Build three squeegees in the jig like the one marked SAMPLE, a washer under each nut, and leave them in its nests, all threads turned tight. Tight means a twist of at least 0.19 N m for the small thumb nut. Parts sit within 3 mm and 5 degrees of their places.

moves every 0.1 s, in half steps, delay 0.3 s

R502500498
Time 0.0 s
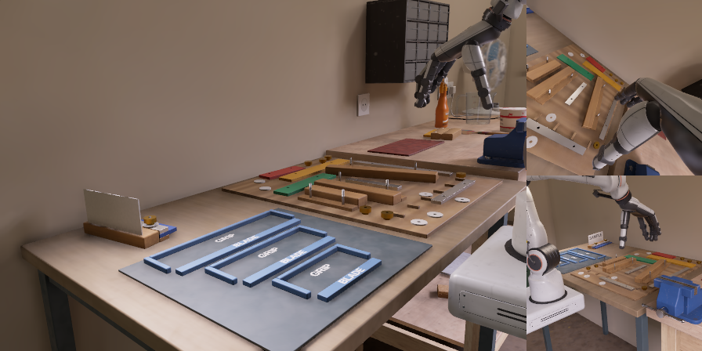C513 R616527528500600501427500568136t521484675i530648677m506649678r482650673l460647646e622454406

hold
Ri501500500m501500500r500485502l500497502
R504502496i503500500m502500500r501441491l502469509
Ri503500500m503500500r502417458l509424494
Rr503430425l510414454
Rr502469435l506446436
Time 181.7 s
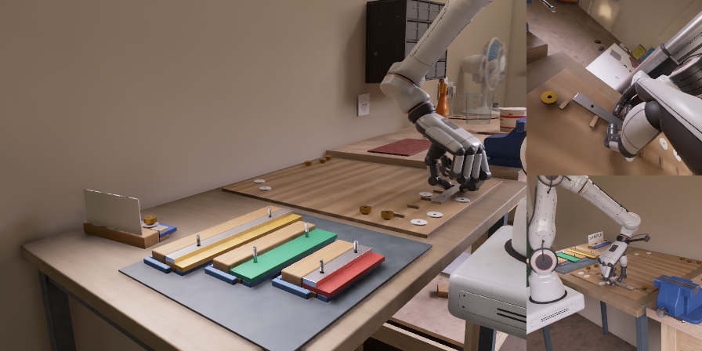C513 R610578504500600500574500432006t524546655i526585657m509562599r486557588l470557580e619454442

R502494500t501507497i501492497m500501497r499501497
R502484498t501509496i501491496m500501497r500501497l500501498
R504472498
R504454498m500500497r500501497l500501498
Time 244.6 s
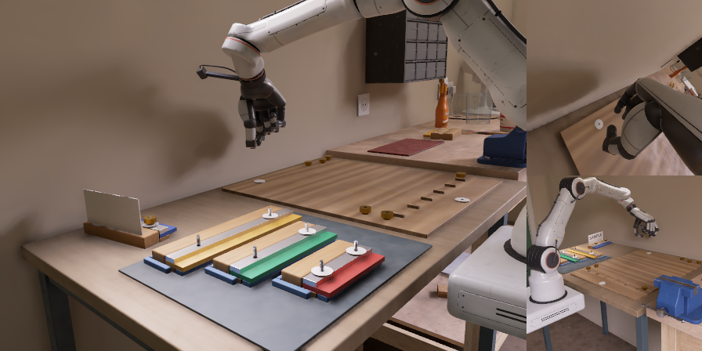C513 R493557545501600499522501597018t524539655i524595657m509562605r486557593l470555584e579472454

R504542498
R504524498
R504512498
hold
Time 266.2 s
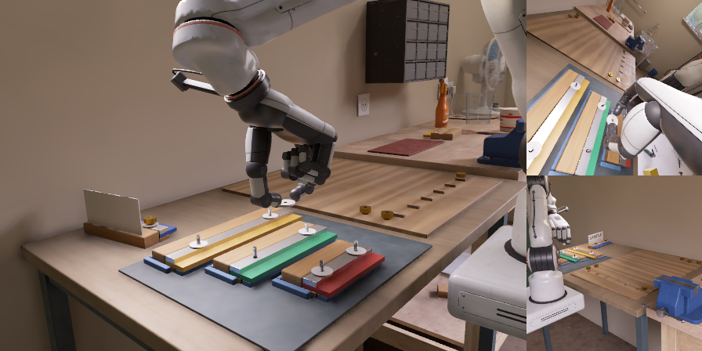C513 R501556415502600500574498567011t525543654i525587657m509564589r486560580l469559573e578468411

R496544494
R502532498
R502518500498500502500
hold
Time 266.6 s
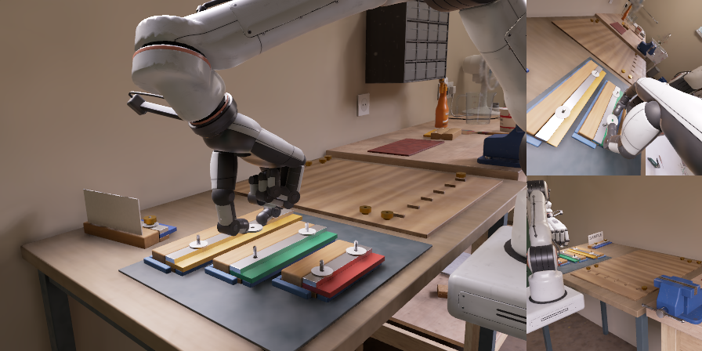C513 R493564410501600501568499573011t525543654i525587657m509564589r486560580l469559573e572472407

R504502500
hold
hold
hold
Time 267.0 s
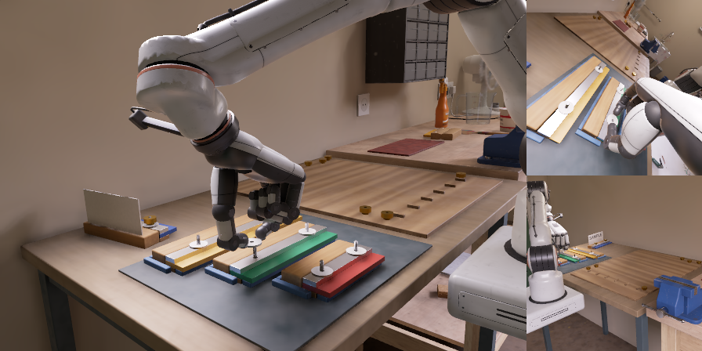C513 R493568410500600500568500573011t525543654i525587657m509564589r486560580l469559573e572472407

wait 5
R508502498
R512502499
R510504500
R506506500
R504508500
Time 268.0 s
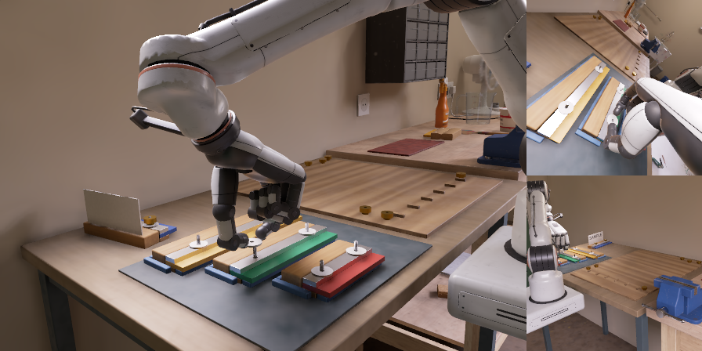C513 R493568410500600500568500573011t525543654i525587657m509564589r486560580l469559573e573472408

R504508500
R504510500
R504512500
R504512498
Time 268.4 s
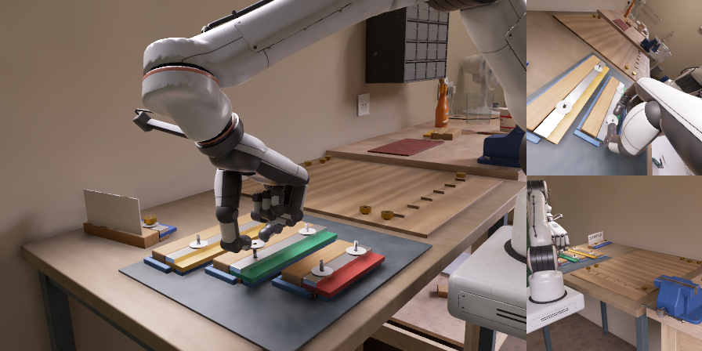C513 R494569410500600500568500573011t525543654i525587657m509564589r486560580l469559573e573472407

R504510498t500506498i501493497r500501499
R504510500
R504512500
R504512500
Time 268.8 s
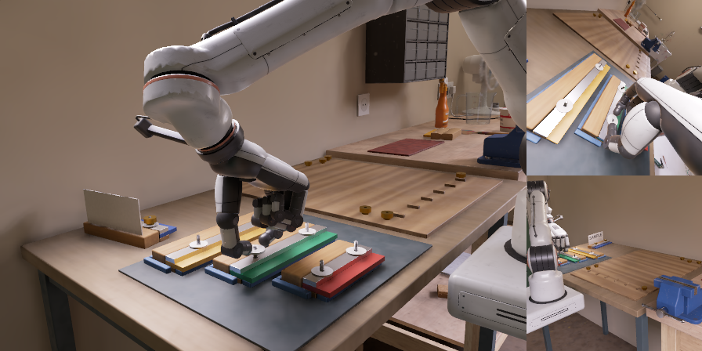C513 R494571410500600500568500573011t525543654i525587657m509564589r486560580l469559573e572473407

R504508498
hold
hold
hold
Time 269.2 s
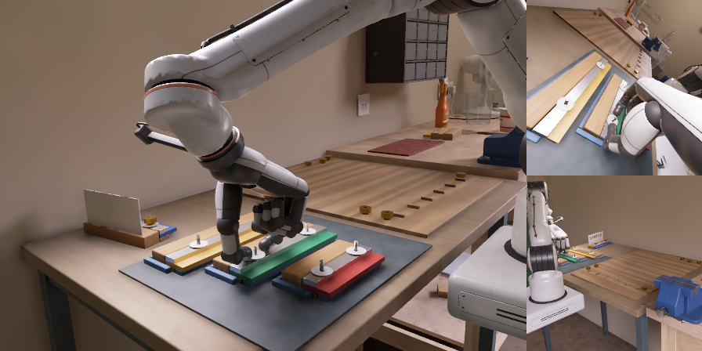C513 R494573410500600500568500573011t524543655i525586657m509564589r486561579l469559572e571473407

R504502500t500503499i501496499
R504504500t500501500i500499500
Rt500499500i500501500
Rt500498500i499502500
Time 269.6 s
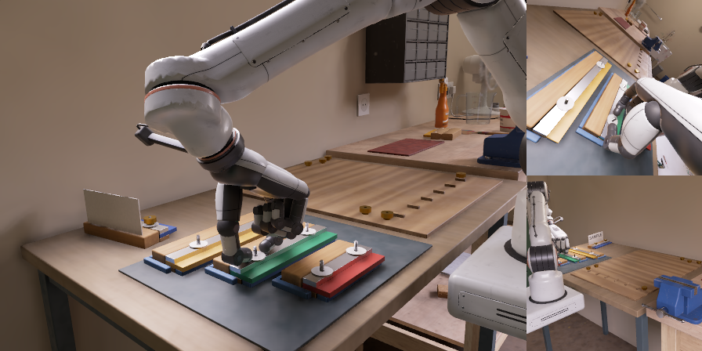C513 R494573410500600500568500573011t524543655i525586657m509564589r486561579l469559572e572473407

Rt500497500i499503500
Rt500497500i499504501
Rt500497500i499506501
R504500500i499506501
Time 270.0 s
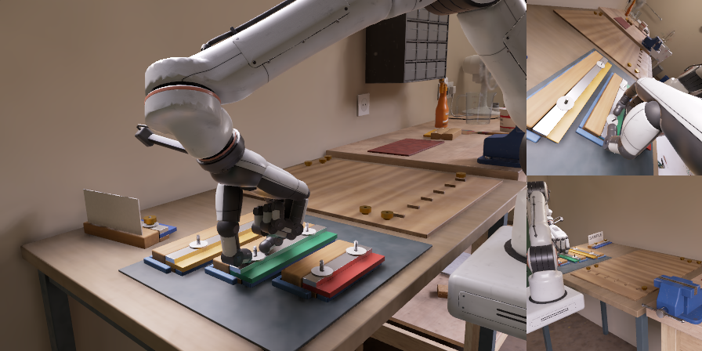C513 R494574410500600500568500573013t524541655i525587656m509564589r486561579l469559572e571473407

R504492500t500499500
R504478500i499503500
R504458500t500501500i500501500m500499505r500498503l500499502
R506446500m500499508r500497509l500499505
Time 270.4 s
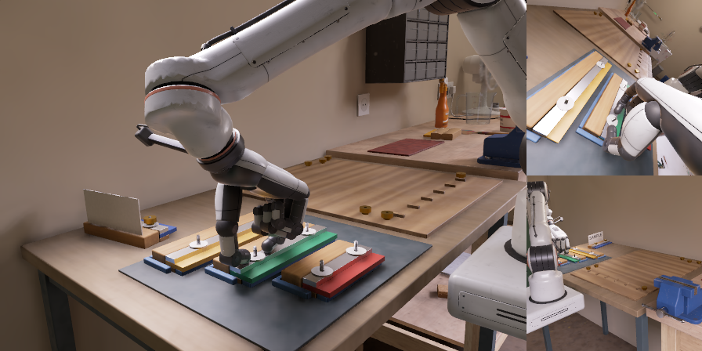C513 R494573410500600500568500573019t524538655i524593657m509564589r486561579l469559572e572473407

R516440511i500499500m500499508r500499507l501496506
R527442525500498500500t500499500i500501500m499500508r500499504l501498507
R546458546500496500500m499499508r500500503l500500504
R563476565502494500500l500501504
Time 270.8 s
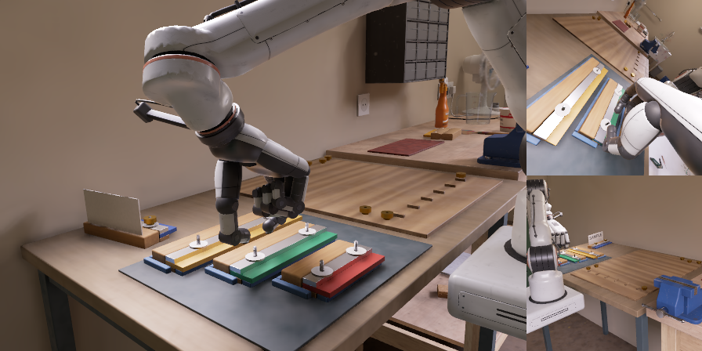C513 R495562411500600500568500573018t524539655i524594657m509563596r486558587l469557577e576470409

R577488579502494498500m500500503r500500503
R584496590502494498500m500500502r500500503l501499503
R588500594502492498500r500500503l501499501
R590500592502492498500l501499501
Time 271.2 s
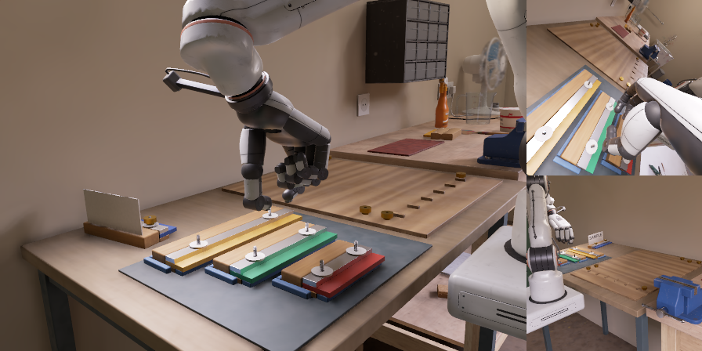C513 R507555424499600499565501576019t524538655i524596657m508562604r486558590l469557583e590460415

R590500592502492498500r500499502
R588500594502494498500
R588500594504494498500
R586502590504494498500
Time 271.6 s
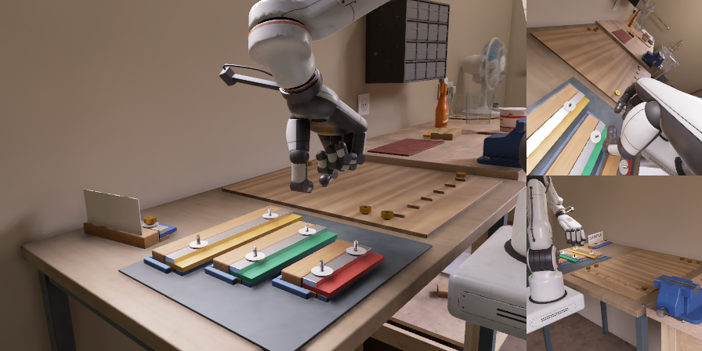C513 R525556445499600498560502580020t524538655i524596657m508562605r486558593l470555584e610453423

R577512577504494498500
R565524565504494498500
R544540544
R527550525
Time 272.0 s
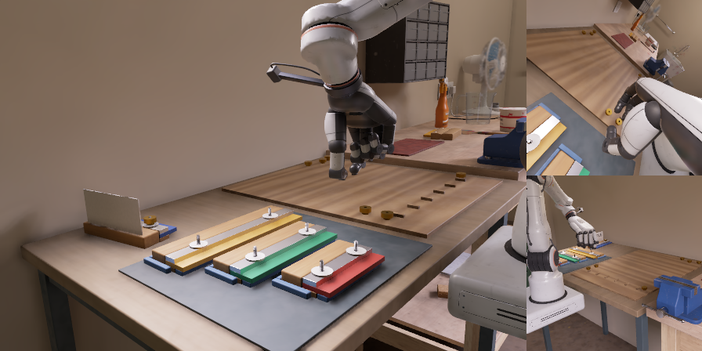C513 R541556462499600498556502583020t524538655i524596657m508562605r486557594l470555584e625452425

R512552511
R506544502
R504530498
R502516498
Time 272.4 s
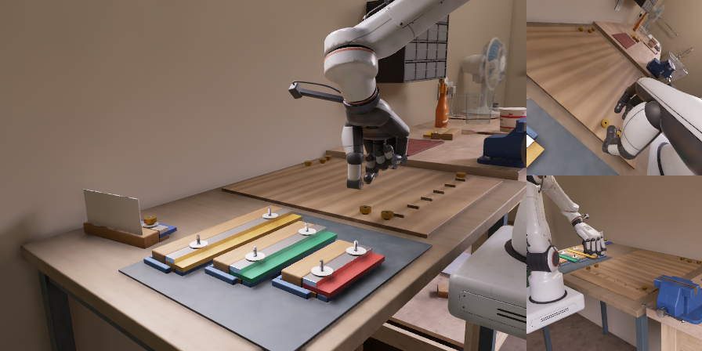C513 R549566471499600499554501584020t524538655i524596657m508562605r486557594l470555584e629452424

hold
R502502498
hold
hold
